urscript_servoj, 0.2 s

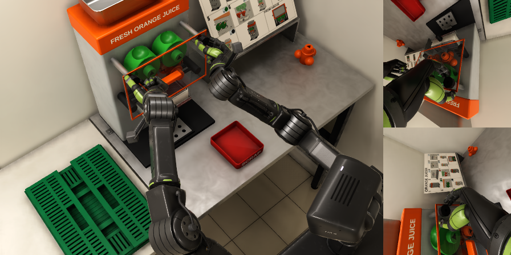R joints 93 -2 -41 64 -11 -103 162, 684 -121 404, 100 0 0, 0 -86 -51, 46, tips 15 16 124, 24 77 125, 6 77 125, -10 40 66, -21 39 60. L joints 141 23 -126 67 -57 40 57, 684 136 407, 100 1 0, 0 58 82, 45, tips 15 -17 124, 24 -77 125, 6 -77 125, -10 -40 66, -21 -39 60. Torso joints 310. Base. Camera -82 515 1305, 48 -36 -80, -62 -78 -2
servoj([1.6181, -0.0281, -0.7187, 1.1249, -0.1860, -1.7923, 2.8341]) # right
rq_move(134) # right
set_thumb([0.015, 0.016, 0.124]) # right
set_index([0.024, 0.077, 0.125]) # right
set_middle([0.006, 0.077, 0.125]) # right
set_ring([-0.010, 0.040, 0.066]) # right
set_little([-0.021, 0.039, 0.060]) # right
servoj([2.4636, 0.3932, -2.2068, 1.1735, -1.0007, 0.6896, 0.9929]) # left
rq_move(135) # left
set_thumb([0.015, -0.017, 0.124]) # left
set_index([0.024, -0.077, 0.125]) # left
set_middle([0.006, -0.077, 0.125]) # left
set_ring([-0.010, -0.040, 0.066]) # left
set_little([-0.021, -0.039, 0.060]) # left
set_torso([0.310])
set_base([0.000, 0.000, 0.0000])

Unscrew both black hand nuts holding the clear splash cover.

servoj([1.6181, -0.0271, -0.7206, 1.1261, -0.1869, -1.7916, 2.8319]) # right
rq_move(133) # right
set_index([0.023, 0.077, 0.125]) # right
set_middle([0.006, 0.078, 0.125]) # right
set_ring([-0.010, 0.040, 0.065]) # right
servoj([2.4627, 0.3927, -2.2069, 1.1748, -0.9994, 0.6878, 0.9968]) # left
rq_move(134) # left
set_index([0.024, -0.076, 0.125]) # left
set_little([-0.022, -0.039, 0.059]) # left
set_base([0.000, 0.000, -0.0001])
